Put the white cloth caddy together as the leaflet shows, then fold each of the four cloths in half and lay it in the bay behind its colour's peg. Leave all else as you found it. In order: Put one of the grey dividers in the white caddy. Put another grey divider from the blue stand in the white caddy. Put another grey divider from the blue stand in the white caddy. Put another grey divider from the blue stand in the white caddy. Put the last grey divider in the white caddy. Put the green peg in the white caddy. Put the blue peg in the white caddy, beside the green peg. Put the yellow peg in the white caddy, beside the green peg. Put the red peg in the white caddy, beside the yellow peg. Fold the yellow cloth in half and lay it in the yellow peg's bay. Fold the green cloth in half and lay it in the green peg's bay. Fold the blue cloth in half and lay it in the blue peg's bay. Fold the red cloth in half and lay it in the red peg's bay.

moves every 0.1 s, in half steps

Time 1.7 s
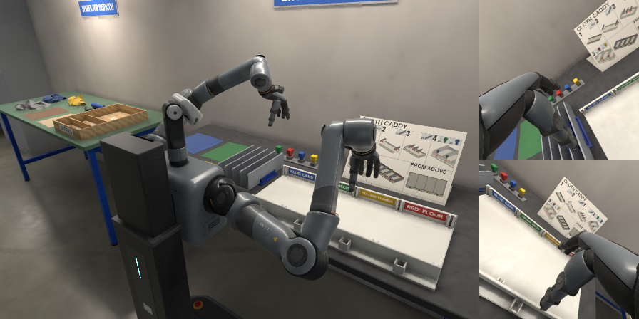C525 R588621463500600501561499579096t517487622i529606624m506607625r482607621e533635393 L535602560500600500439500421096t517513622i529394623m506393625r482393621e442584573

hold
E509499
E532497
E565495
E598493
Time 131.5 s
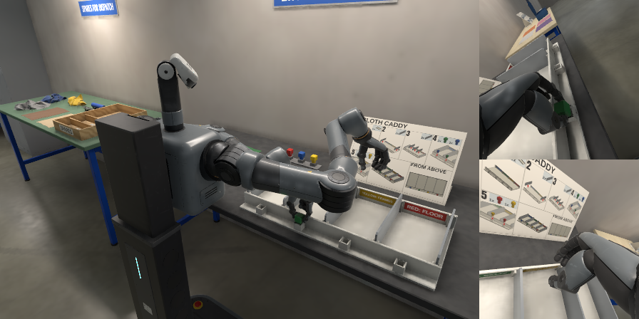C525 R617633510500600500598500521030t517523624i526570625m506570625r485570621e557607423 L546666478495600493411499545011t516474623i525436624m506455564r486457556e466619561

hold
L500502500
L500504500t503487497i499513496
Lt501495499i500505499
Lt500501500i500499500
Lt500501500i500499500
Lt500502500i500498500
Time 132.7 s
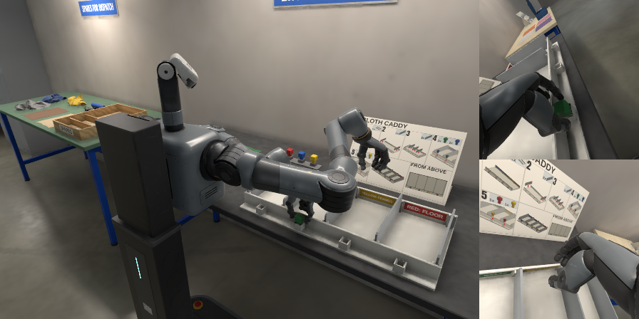C525 R617633510500600500598500521030t517523624i526570625m506570625r485570621e557607423 L546667478495600493411499545026t517483623i526424625m506456569r487458560e466619561

Lm500500505r500501505
Lm500499504r500501505
hold
hold
L500496500
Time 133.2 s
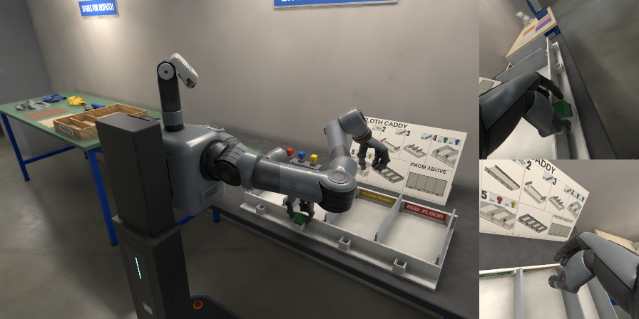C525 R617633510500600500598500521030t517523624i526570625m506570625r485570621e557607423 L546667478495600493411499545028t517484623i526423625m506456575r487459566e466619560

L500486500
L498474500
L498462500
L500454500
L500444502
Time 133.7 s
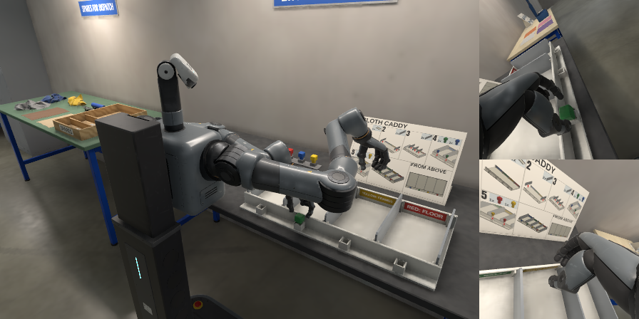C525 R617633510500600500598500521030t517523624i526570625m506570625r485570621e557607423 L546659478495600493411499545028t517484623i526423625m506456575r487459566e467615561

L500438502
L501434508500498500500
L503438517500494502500
L507456538498488502500
L510476557498482502500e483488529
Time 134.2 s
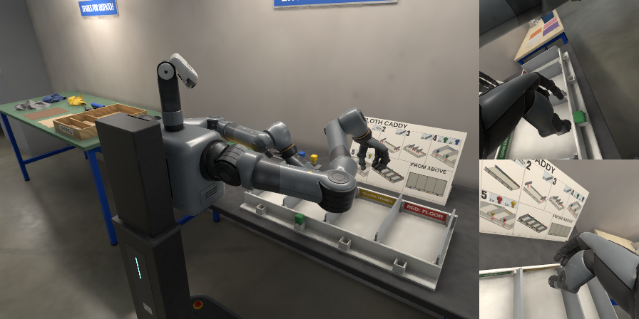C525 R617633510500600500598500521030t517523624i526570625m506570625r485570621e557607423 L547643483495600492409499541028t517484623i526423625m506456575r487459566e467609563

L513490573498476502500
L514496580496474501500
L514500580496474501500
L516500580496474501500
L516500580496474501500
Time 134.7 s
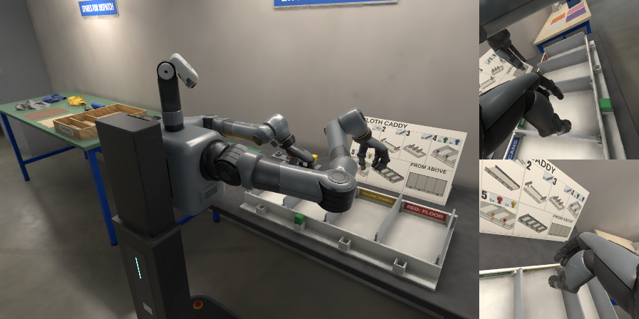C525 R617633510500600500598500521030t517523624i526570625m506570625r485570621e557607423 L551641504496599487402499518028t517484623i526423625m506456575r487459566e460610572

L514500582498474502500
L514500582498474502500
L514500580498474502500
L514498580498474502500e480494519
L516498580496474499500e480494519
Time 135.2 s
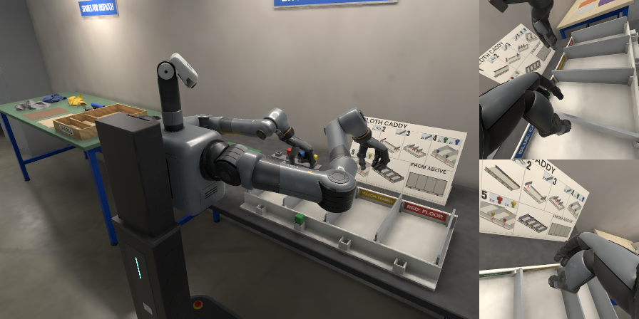C525 R617633510500600500598500521030t517523624i526570625m506570625r485570621e557607423 L555641526499599483400497493028t517484623i526423625m506456575r487459566e454611578

L516500580496474499500
L514500582496474501500
L514500580496474501500
L514502580498474502500
L512504579498474500500
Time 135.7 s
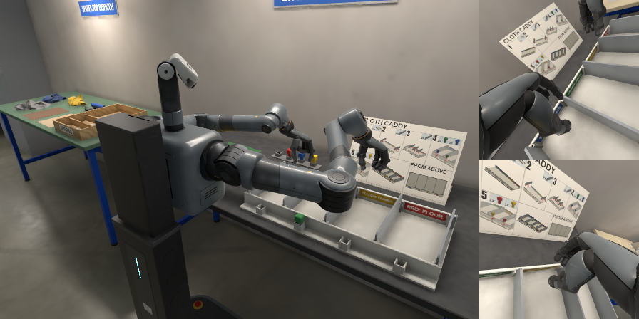C525 R617633510500600500598500521030t517523624i526570625m506570625r485570621e557607423 L560642548503598479405496468028t517484623i526423625m506456575r487459566e450611581

L512506581496474497500
L512506581496474497500
L510508579496476497500e495498505
L510510579496474497500e497498504
L512510581498474498500e502498500
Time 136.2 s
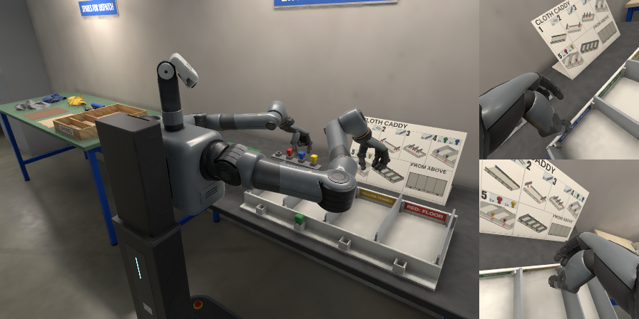C525 R617633510500600500598500521030t517523624i526570625m506570625r485570621e557607423 L563644571510597477416496446028t517484623i526423625m506456575r487459566e448611583

L512510579496474497500e502500498
L510508579496474497500e505500497
L510508579496474497500e507496495
L512508579498474498500
L512508579498474498500
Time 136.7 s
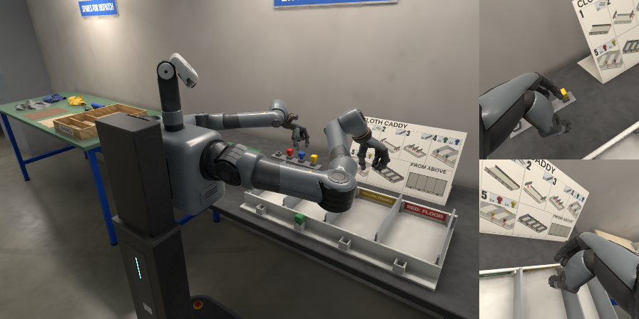C525 R617633510500600500598500521030t517523624i526570625m506570625r485570621e557607423 L566646593517596477432495427028t517484623i526423625m506456575r487459566e450610581

L511510577496476497500
L511512577496476497500
L512514571498476498500
L512522555498482498500
L511534539500488498500
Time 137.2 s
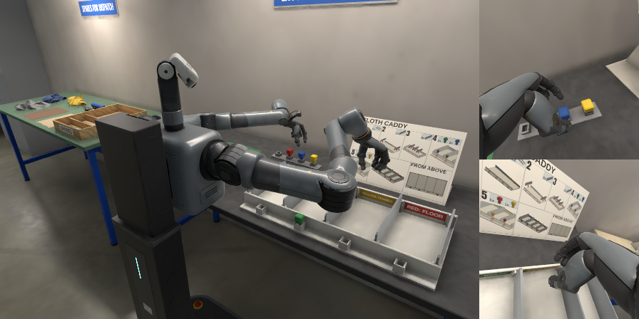C525 R617633510500600500598500521030t517523624i526570625m506570625r485570621e557607423 L570650613523595478448493415028t517484623i526423625m506456575r487459566e459608574

L508540524
L506542513500498498500
L504538509500498498500
L503530505
L502516502
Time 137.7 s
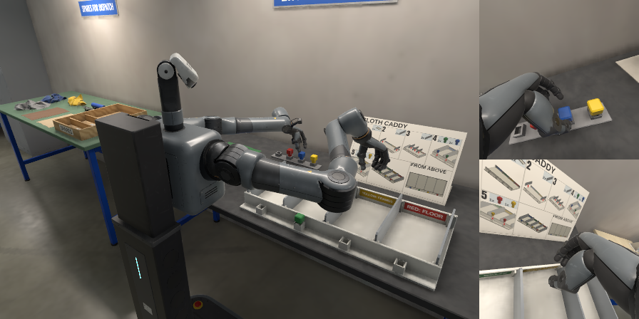C525 R617633510500600500598500521030t517523624i526570625m506570625r485570621e557607423 L571660617525594479451494413028t517484623i526423625m506456575r487459566e464610567

L502504500
hold
hold
hold
L498502500
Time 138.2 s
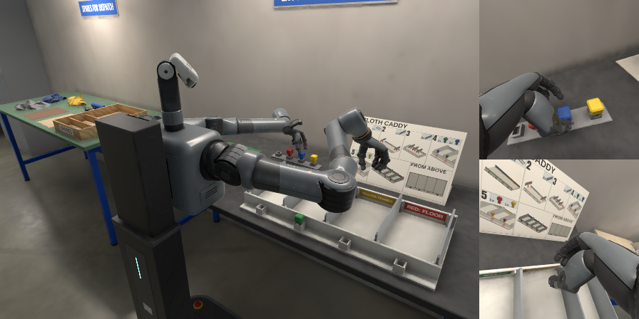C525 R617633510500600500598500521030t517523624i526570625m506570625r485570621e557607423 L572661617525594479451494413028t517484623i526423625m506456575r487459566e465610566

L498506502
L498510502
L500510500
L500510500
L500510500502500500500
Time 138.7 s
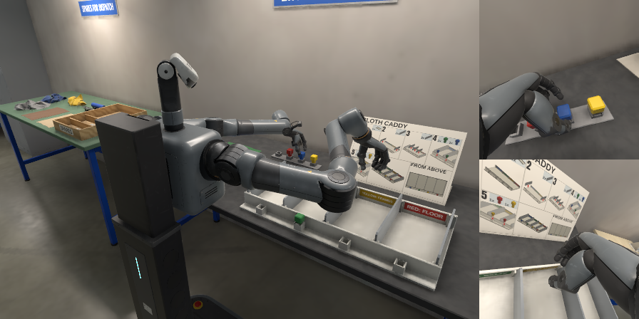C525 R617633510500600500598500521030t517523624i526570625m506570625r485570621e557607423 L571663618525594479451494413028t517484623i526423625m506456575r487459566e466611565

L498512502
L498512502
L500510500
L500510498
L500508498
